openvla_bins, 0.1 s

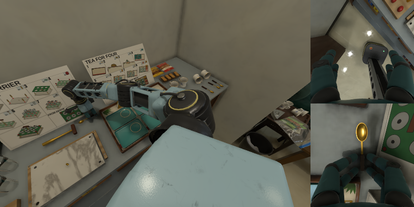R -401 70 714, -4 63 78, -68 -58 44, 18, tips 19 -17 131, 19 17 131, -19 17 131, -19 -17 131. L -401 441 102, 0 66 75, 18 -74 65, 112, tips 19 66 131, 19 -66 131, -19 -66 131, -19 66 131. Base. Head -67 49. Camera 1400, 0 -66 -75

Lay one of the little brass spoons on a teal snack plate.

128 128 128 128 128 128 20 128 128 128 128 128 128 128 128 128 128 128 128 128 128 128 128 128 128 255 128 128 128 128 128 128 128 128 128 128 128 128 128 128 128 128 128
